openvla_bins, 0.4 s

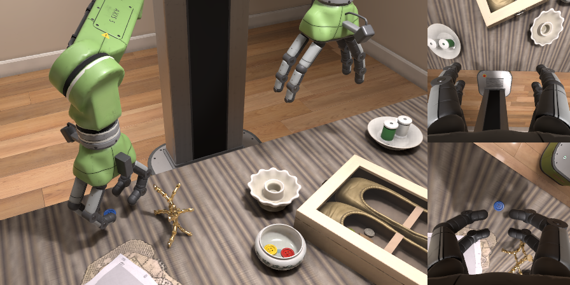R -166 110 717, 0 78 62, 58 -50 64, 32, tips 18 -24 131, 18 24 130, -18 24 130, -18 -24 130. L 191 -110 770, 0 78 63, -91 26 -32, 126, tips 18 74 147, 18 -74 147, -18 -74 147, -18 74 147. Camera 562, 0 -78 -63

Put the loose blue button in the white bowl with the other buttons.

128 144 141 130 128 128 65 128 128 128 128 128 128 128 128 128 128 128 128 128 128 128 128 128 128 255 128 128 128 128 128 128 128 128 128 128 128 128
